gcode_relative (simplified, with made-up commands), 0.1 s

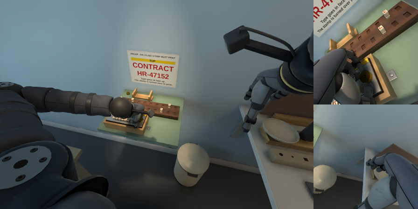R 424 -38 1128, 0 0 -100, 100 0 0, 96, tips 15 -12 123, 21 106 124, 4 106 125, -13 107 122, -28 104 102. L 423 327 853, 0 0 -100, -95 -32 0, 21, tips 17 -22 107, 17 -72 108, 7 -44 74, -10 -41 66, -21 -40 59. Camera 121 43 1352, 62 38 -69, 52 -85 0

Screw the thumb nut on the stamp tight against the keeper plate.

T2 G91 G1 X-4.3 Y-0.5 Z-0.1 A0.0 B0.0 C0.0 S21.5
T2 M100 (little) -0.5 1.1 0.8
